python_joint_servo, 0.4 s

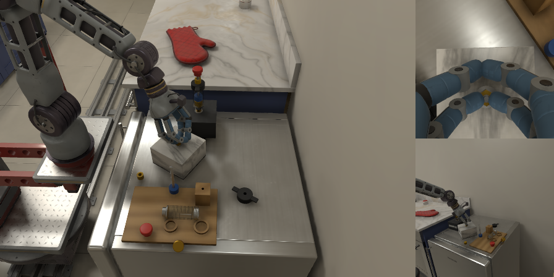R joints 15 -3 123 -14 35 117, 770 -155 102, 39 -24 -89, -53 -85 0, 0, tips 18 -7 144, 18 4 144, -18 11 145, -18 -9 146. Torso joints 222. Base. Camera 872 -805 746, -3 71 -70, 100 4 0
arm.servo_j([0.261, -0.047, 2.142, -0.237, 0.605, 2.036])
arm.gripper.move(0.000)
arm.move_thumb(0.018, -0.007, 0.144)
arm.move_index(0.018, 0.004, 0.144)
arm.move_middle(-0.018, 0.011, 0.145)
arm.move_ring(-0.018, -0.009, 0.146)
torso.move(0.222)
base.move(0.000, 0.000, 0.000)

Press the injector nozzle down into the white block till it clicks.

arm.servo_j([0.260, -0.043, 2.148, -0.246, 0.598, 2.044])
arm.gripper.move(0.030)
arm.move_thumb(0.018, -0.028, 0.147)
arm.move_index(0.018, 0.027, 0.148)
arm.move_middle(-0.018, 0.026, 0.147)
arm.move_ring(-0.018, -0.025, 0.147)
